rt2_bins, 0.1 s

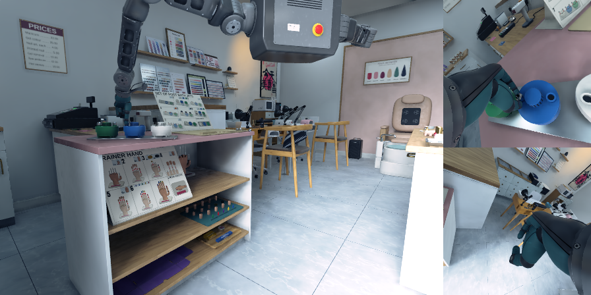R 544 -333 1260, 1 0 -100, 100 -1 1, 11, tips 17 29 107, 17 65 108, 7 44 74, -10 40 66. L 249 697 877, 0 -1 -100, -94 -33 0, 6, tips 10 -32 124, 15 -62 126, 7 -44 65, -10 -42 58. Base. Camera -900 531 916, 96 -25 -15, -25 -97 0

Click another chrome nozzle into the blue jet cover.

0 128 128 128 128 128 128 226 128 128 128 128 128 128 128 128 128 128 128 128 128 128 128 128 128 128 224 128 130 128 128 126 128 128 128 128 128 128 128 128 128 128
